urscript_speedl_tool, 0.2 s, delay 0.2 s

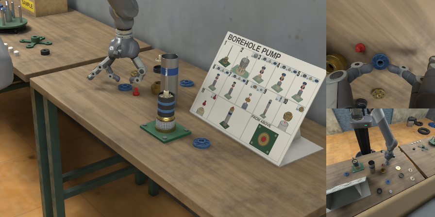R -129 776 1822, 0 100 0, -96 0 28, 37, tips 0 -31 158, 30 125 157, 0 29 160, -30 125 157. Base. Camera 806, 1 44 90, 100 -2 0

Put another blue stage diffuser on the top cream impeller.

speedl(in_tool([0.001, -0.001, 0.025, 0.00, 0.00, 0.00]), a=5)
rq_move(215)
set_thumb([0.000, 0.006, 0.000])
set_index([0.000, 0.000, 0.000])
set_middle([0.000, -0.016, 0.000])
set_ring([0.000, 0.000, 0.000])
set_base([0.000, 0.000, 0.00])
